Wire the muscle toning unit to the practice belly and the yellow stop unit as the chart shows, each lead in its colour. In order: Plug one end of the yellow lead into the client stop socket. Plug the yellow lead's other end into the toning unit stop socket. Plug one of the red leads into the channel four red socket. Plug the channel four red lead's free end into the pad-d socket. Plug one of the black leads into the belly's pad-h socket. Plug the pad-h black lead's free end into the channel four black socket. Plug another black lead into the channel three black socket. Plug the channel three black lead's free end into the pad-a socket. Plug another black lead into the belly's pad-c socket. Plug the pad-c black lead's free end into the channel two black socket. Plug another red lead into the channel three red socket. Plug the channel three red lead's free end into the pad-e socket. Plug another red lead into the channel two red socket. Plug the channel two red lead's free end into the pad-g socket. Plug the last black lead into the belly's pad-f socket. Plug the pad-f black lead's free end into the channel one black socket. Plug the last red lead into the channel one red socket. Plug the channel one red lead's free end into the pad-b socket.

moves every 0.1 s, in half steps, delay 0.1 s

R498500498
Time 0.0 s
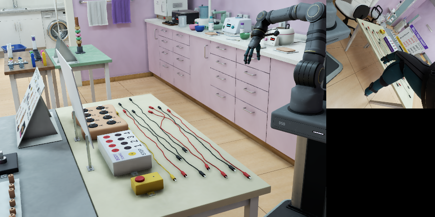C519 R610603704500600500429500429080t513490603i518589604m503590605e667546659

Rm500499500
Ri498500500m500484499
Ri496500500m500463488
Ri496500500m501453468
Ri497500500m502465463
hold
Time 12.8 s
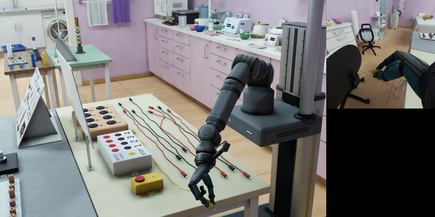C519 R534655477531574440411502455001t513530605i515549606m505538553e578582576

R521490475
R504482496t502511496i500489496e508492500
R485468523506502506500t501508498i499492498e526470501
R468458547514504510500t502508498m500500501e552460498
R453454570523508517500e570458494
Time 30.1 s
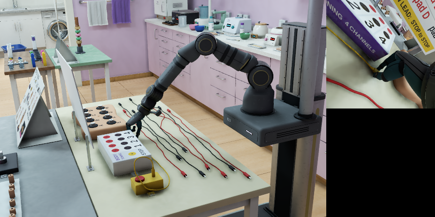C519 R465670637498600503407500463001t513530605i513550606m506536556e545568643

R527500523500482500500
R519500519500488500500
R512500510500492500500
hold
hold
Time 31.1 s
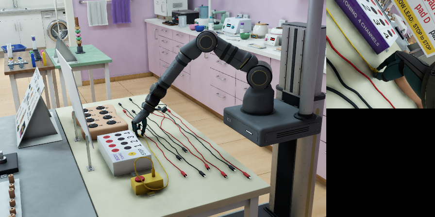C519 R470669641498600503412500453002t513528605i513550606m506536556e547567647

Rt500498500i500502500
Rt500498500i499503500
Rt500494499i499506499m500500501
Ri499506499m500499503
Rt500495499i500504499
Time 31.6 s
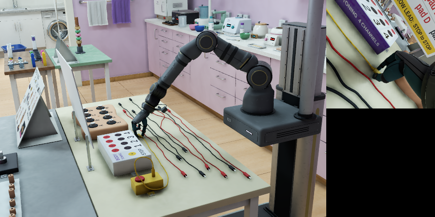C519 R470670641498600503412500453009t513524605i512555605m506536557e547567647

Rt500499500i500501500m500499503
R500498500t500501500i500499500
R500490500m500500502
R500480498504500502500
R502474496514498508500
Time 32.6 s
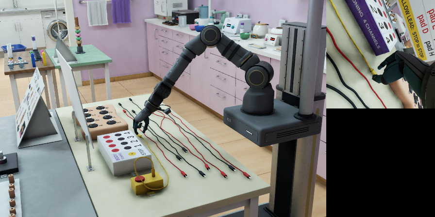C519 R472665640487596525413501450010t513523604i513556605m505536562e553565660

R500480488539494525500
R504486486539496525500e501516522
R506488486539494523500
R508490486537494523500
R509490484531496519500
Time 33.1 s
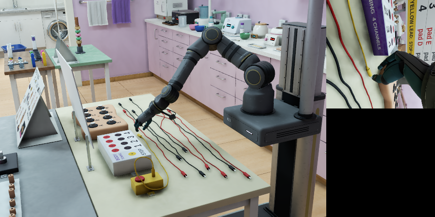C519 R472662639471583547415500447010t513523604i513556605m505536562e554568665

R511492484521496515500
R506494490512498508500
R504496496
hold
hold
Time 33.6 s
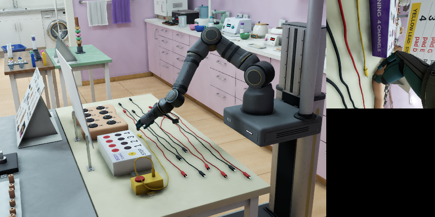C519 R473660637463574556416500445010t513523604i513556605m505536562e553568663

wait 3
R496502504504502502500
R494506506510504504500
R490518510518506509500
R488532512526508513500e464544487
R490546510524508513500
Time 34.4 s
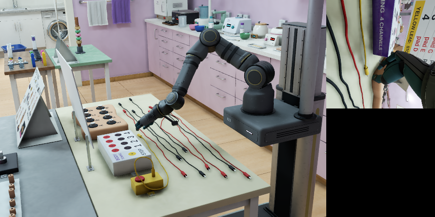C519 R472661638462570561415500447010t513523604i513556605m505536562e551569662

R492556508520506511500
R496548504
R498536502506502504500
hold
R500508500
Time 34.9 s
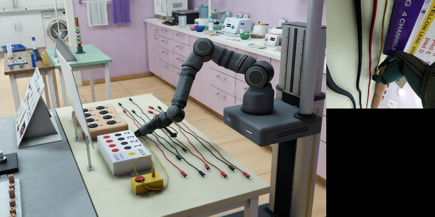C519 R470671640461560570413501450010t512523604i512556605m505536562e544580659

hold
Rt501503500i501498500
Rt501505499i501495499m500500498
Rt501506499m500500497
Rt501508498i501491498
Rt502509497i502489497m500500497
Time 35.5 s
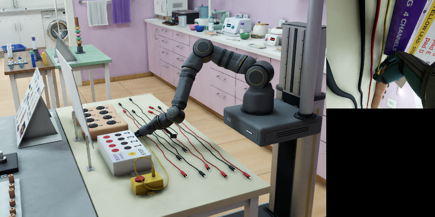C519 R470671639460560570413500450005t512527604i513554605m505536560e544580659

Rt502508497i502490497
Rt501507498i502491497m500500497
R502494500
R502478496m500500497
R505446482492496500500i501491497e524458509
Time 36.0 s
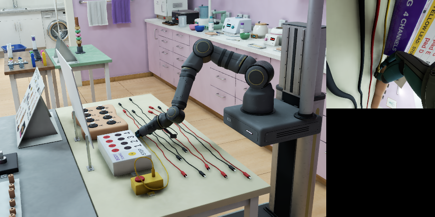C519 R470670639460560570413500450000t513531603i514551604m505537556e544579659

R509408458476486501500t500503499i500495499m500500498e547430522
R514388434456474500500t500501500i500498500m500501499e569416536
R519388413438462498500e580424549
R520400397426456489500t500503499i500496499e576446553
R518412383421456481500t501505499i501495499e560472546
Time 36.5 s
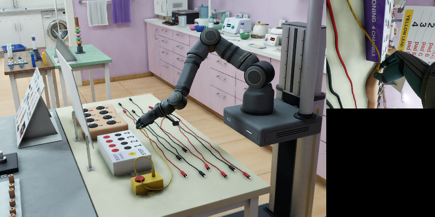C519 R473653628452574547421487440002t513529603i513551605m505537554e557565666

R513424370419464469500t501506498i501494498m500500499e533484523
R507434358417474457500t501507498i501493498e502486486
R499446354420484447500t501508497i501492497e478476441
R493460360426494439500e466466397
R484472375436500436500t501509497i502491497e461470373
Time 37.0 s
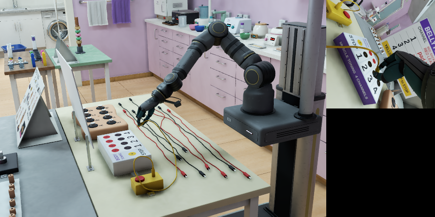C519 R475640599471595489428471437001t513530603i513550604m505537553e558560661

R478480391444500436500
R471488407452500438500i501491497
R467500419458498436500t500505499i500495499
R462516433466498439500t500502500i499498500
R460534445474500443500m500500501
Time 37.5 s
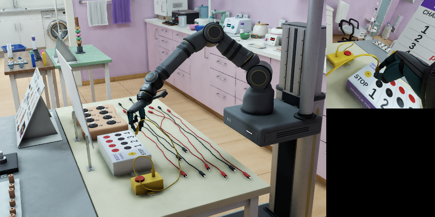C519 R472637577514588455417486446001t513530603i513551605m505537553e547565639

R465546461484502457500t501504499i501496499m500500502
R475552477i501495499
R486542490t501505499
R494526496500502498500m500500501
hold
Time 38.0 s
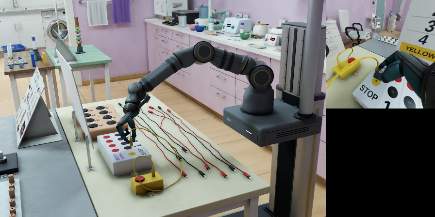C519 R467645570534578447416501446001t513530604i513551605m505537555e540577633

hold
hold
hold
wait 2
R504504504492500502500
R506508506486500503500
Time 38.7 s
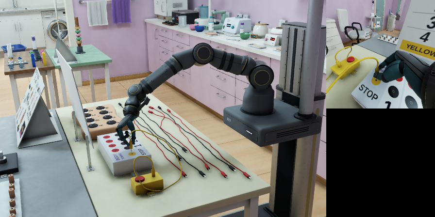C519 R467646569534578447415500447001t513530604i513551605m505537555e540578633

R506512508
R502512504
R500512502
R498510498
R500510500
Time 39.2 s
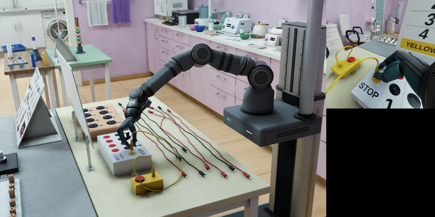C519 R468649570533575442415496447001t513530604i513551605m505537555e539580636

R500508500
R500506500
hold
R500502500
Rt500505498i500494498
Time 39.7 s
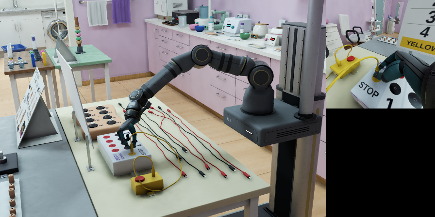C519 R467650570533575442415496447001t513530604i513551605m505537555e539581636

Rt501506498i501493498m500500499
Rt500508497i501492497
Rt501509497i502491497m500501498
Rt501510497i502490497
Rt500506498i501493498
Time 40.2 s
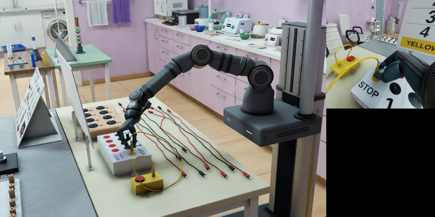C519 R468650570533575442415496447001t513531604i514550605m506538553e539581636

Rt500504499i500496499
Rm500499501
Rt500504499m500499502
R500502500t500509497i501491497
R500508500t501513495i502487495
R500510500m500500499
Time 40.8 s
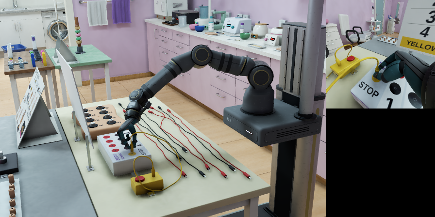C519 R468650570533575442415496447001t513530604i513550605m506537555e538581636

R500512500t501515494i502485494
R500510500t501517493i503482492m500501498
R500510500500500500500t502520492i504480491
Rt502522490i504478489
R500508500t502525488i504476488
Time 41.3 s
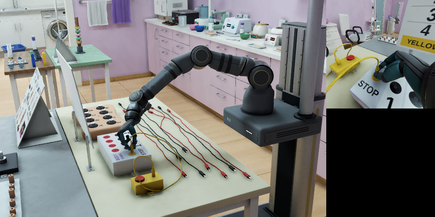C519 R468651570533575442415496447000t514531604i513549605m506538553e538582636

R500510500
R502514500500500500500
R502518500
R502522500
R500524500
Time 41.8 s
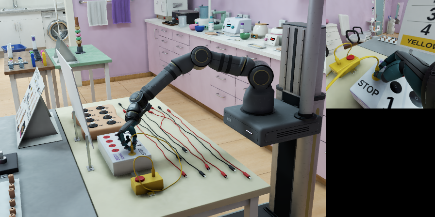C519 R468652570532575442415495447000t514532603i514550605m506538553e538583636

R500524500
R500518500
hold
R502512500
R502504500
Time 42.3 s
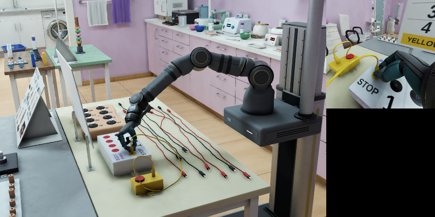C519 R467653570532575442415495447000t515532603i514550605m506538553e538584636

R502502498
R502502498
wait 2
R500500500t500518492i503481491
R500498502500500500500t500506498i501493498
Rt500499500i500501500
R500496504t500499500i500501500
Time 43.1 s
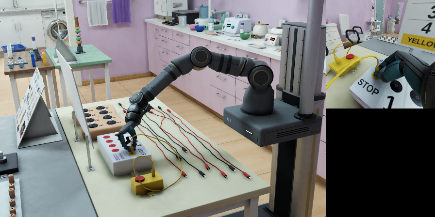C519 R468653570532575442415496447001t514531604i514551605m506538553e538583637

R498484508t500498500i500501500
R499466516496500500500t500498500i500501500
R513438534484502497500t500497500i500502500
R534422549468506495500
R564430548452510488500t500497500m500499502
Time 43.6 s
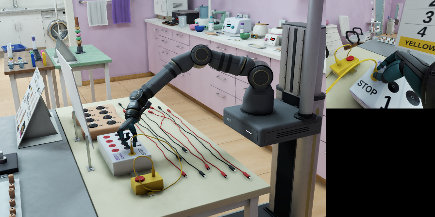C519 R468647573532572439415494448005t514528604i514554605m506538553e540578642

R591454531444514486500t499497501m500500505
R608482504449518482500i499500500m500500505
R617504482461522483500m500500505e539504593
R615522464479520483500t499499500i499500500
R614540452493516486500
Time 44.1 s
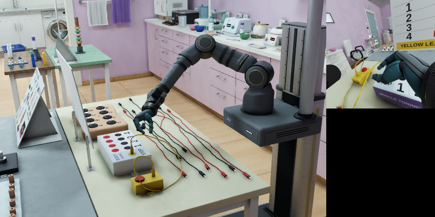C519 R487639576529545415408488462009t513524605i513555605m506537559e548576663

R608560442504508486500m500500502
R600580436510500488500
R586598433514492491500
R570606436514490493500m500500501
R548594452
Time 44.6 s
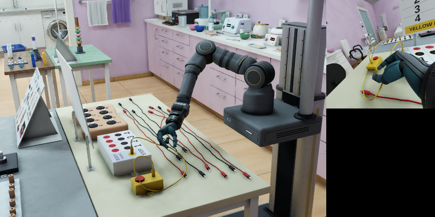C519 R508654564529546416406497466009t513524604i513555605m506537561e546588666

R529572469506496498500
R511540484m500499501
R504518494
hold
hold
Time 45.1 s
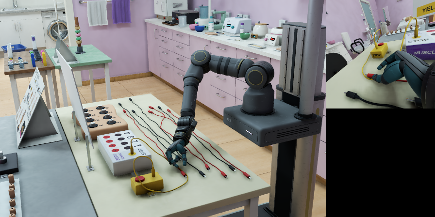C519 R513665559532548418407499463009t513524604i513555605m506536562e542593662

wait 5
R498498500
hold
hold
hold
R500500494t500502500i500498500
R502502488498500498500t501504499i501495499
R505506476494500498500t500502500i500498500
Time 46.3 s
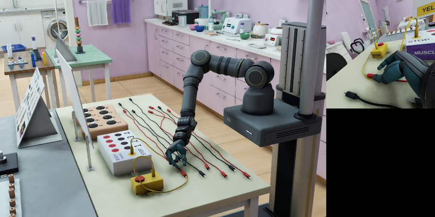C519 R513665558532548418407499463006t513525604i513553605m506536562e542593662

R507512468490500496500t500505499i501495499
R507522468488500496500t500500501i500501500
R507530472488500494500
R505530484
R502524492t500499500
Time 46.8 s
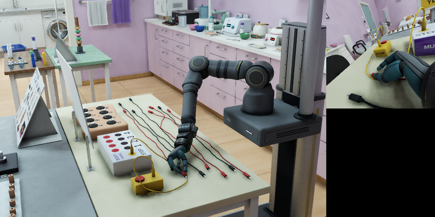C519 R514669552534541415407500463005t513526605i513552605m506536562e540600658

hold
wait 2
Rt497499500
Rt496499500
Ri499501501
Rt497504500i500497501
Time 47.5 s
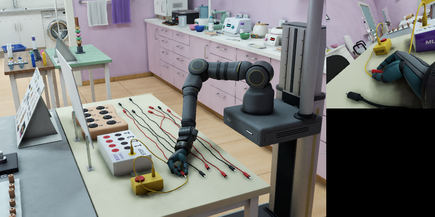C519 R514671552534540415407500463005t515527604i513552605m506536562e540602658

Ri500496500
Rt498505500i501494500
Rt498506500i501493500
Rt498506498i501494498
Rt499513496i502487496m500500498
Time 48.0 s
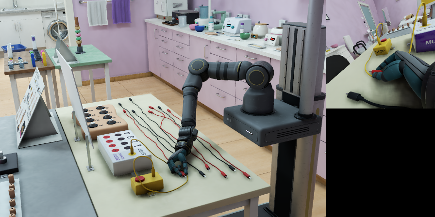C519 R514671552534540415407500463002t515528606i513549607m506536562e540602658

Rt499518494i503483494m500500497
hold
Rm500500497
Rm500500497
R502494500
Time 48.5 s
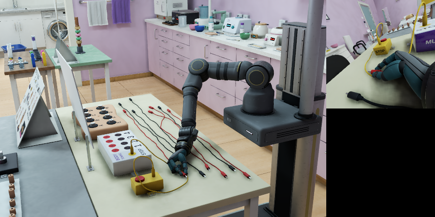C519 R515671552534541415407500463000t516529605i518547607m506536559e540602658

R508480504m500500497e506490512
R524460513502498500500
R545442530504492500500t500514495i498486494m500500497
R559436540506484500500t502512496i497487495
R556444544506478500500t504513496i498486495
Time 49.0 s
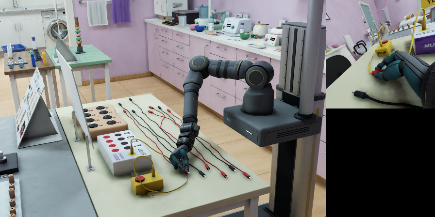C519 R519665555536542416408501461000t509531605i516547607m506537555e542594663

R548456546506472502500t505515495i501484494m500501499
R540466551510468504500t505516495
R532466563516464509500m500501499
R521462579527462515500
R501456592539462517500
